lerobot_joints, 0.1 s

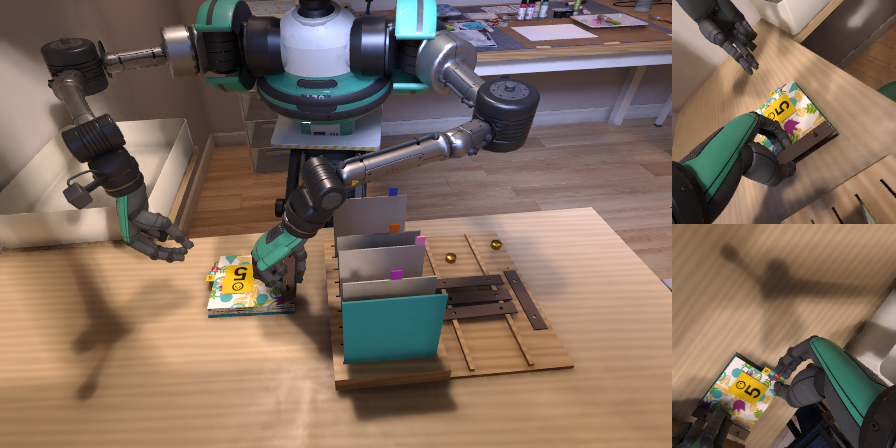R joints 106 61 -95 103 -80 82 -58, 507 -190 93, -11 73 -68, 11 -67 -74, 10, tips 15 35 124, 24 60 125, 6 60 126, -10 40 66, -21 40 59. L joints 96 31 -91 93 96 -59 -25, 510 -7 37, -1 15 -99, -12 98 15, 20, tips 14 -29 124, 24 -64 124, 6 -64 125, -11 -43 56, -22 -42 51. Torso joints 173. Base. Camera 990 154 570, -76 -11 -64, -12 99 -3
{"right_j1.pos": 106.3, "right_j2.pos": 60.9, "right_j3.pos": -95.1, "right_j4.pos": 103.0, "right_j5.pos": -79.7, "right_j6.pos": 82.2, "right_j7.pos": -57.8, "right_grip.pos": 11, "right_thumb_x.pos": 14.5, "right_thumb_y.pos": 34.5, "right_thumb_z.pos": 123.9, "right_index_x.pos": 23.9, "right_index_y.pos": 59.5, "right_index_z.pos": 125.3, "right_middle_x.pos": 6.5, "right_middle_y.pos": 59.8, "right_middle_z.pos": 125.5, "right_ring_x.pos": -10.2, "right_ring_y.pos": 40.0, "right_ring_z.pos": 66.0, "right_little_x.pos": -21.2, "right_little_y.pos": 39.6, "right_little_z.pos": 59.4, "left_j1.pos": 96.0, "left_j2.pos": 30.6, "left_j3.pos": -91.3, "left_j4.pos": 92.5, "left_j5.pos": 95.5, "left_j6.pos": -59.2, "left_j7.pos": -24.7, "left_grip.pos": 21, "left_thumb_x.pos": 14.4, "left_thumb_y.pos": -28.9, "left_thumb_z.pos": 124.4, "left_index_x.pos": 24.2, "left_index_y.pos": -64.2, "left_index_z.pos": 124.5, "left_middle_x.pos": 6.5, "left_middle_y.pos": -63.8, "left_middle_z.pos": 125.2, "left_ring_x.pos": -10.6, "left_ring_y.pos": -42.9, "left_ring_z.pos": 55.7, "left_little_x.pos": -22.2, "left_little_y.pos": -42.2, "left_little_z.pos": 51.0, "t1.pos": 173.5, "forward.pos": 0.0, "left.pos": 0.0, "turn_left.pos": 0.0}

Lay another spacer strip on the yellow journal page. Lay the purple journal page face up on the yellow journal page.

{"right_j1.pos": 106.3, "right_j2.pos": 60.9, "right_j3.pos": -95.1, "right_j4.pos": 103.0, "right_j5.pos": -79.7, "right_j6.pos": 82.2, "right_j7.pos": -57.8, "right_grip.pos": 11, "right_thumb_x.pos": 14.6, "right_thumb_y.pos": 34.8, "right_thumb_z.pos": 124.0, "right_index_x.pos": 23.9, "right_index_y.pos": 59.6, "right_index_z.pos": 125.3, "right_middle_x.pos": 6.5, "right_middle_y.pos": 59.7, "right_middle_z.pos": 125.6, "right_ring_x.pos": -10.3, "right_ring_y.pos": 39.9, "right_ring_z.pos": 66.0, "right_little_x.pos": -20.8, "right_little_y.pos": 39.6, "right_little_z.pos": 59.5, "left_j1.pos": 96.0, "left_j2.pos": 30.6, "left_j3.pos": -91.3, "left_j4.pos": 92.5, "left_j5.pos": 95.5, "left_j6.pos": -59.2, "left_j7.pos": -24.7, "left_grip.pos": 24, "left_thumb_x.pos": 14.4, "left_thumb_y.pos": -27.2, "left_thumb_z.pos": 124.4, "left_index_x.pos": 24.1, "left_index_y.pos": -66.2, "left_index_z.pos": 124.5, "left_middle_x.pos": 6.5, "left_middle_y.pos": -65.8, "left_middle_z.pos": 125.1, "left_ring_x.pos": -10.8, "left_ring_y.pos": -43.2, "left_ring_z.pos": 55.3, "left_little_x.pos": -21.6, "left_little_y.pos": -41.8, "left_little_z.pos": 51.3, "t1.pos": 173.5, "forward.pos": 0.0, "left.pos": -0.2, "turn_left.pos": 0.0}
